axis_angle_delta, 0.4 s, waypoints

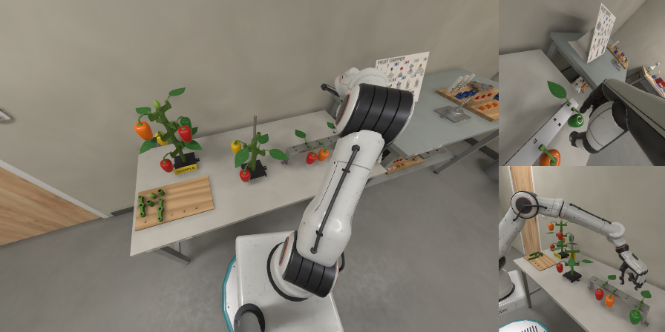R 659 -398 222, -11 0 -99, 44 -90 -5, 31, tips 21 30 177, 22 103 178, 8 62 106, -14 57 93, -30 56 85. Base. Camera 16 148 802, 60 -6 -80, -9 -100 0

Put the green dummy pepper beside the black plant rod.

position: 1.4 -6.5 -5.3; rotation: -0.14 -0.64 -0.76 14.4; gripper: 2.2; thumb: 0.1 0.9 -0.2; index: 0.0 -1.0 -0.1; middle: 0.0 0.0 -0.1; ring: 0.0 0.0 0.0; little: 0.0 0.0 0.0
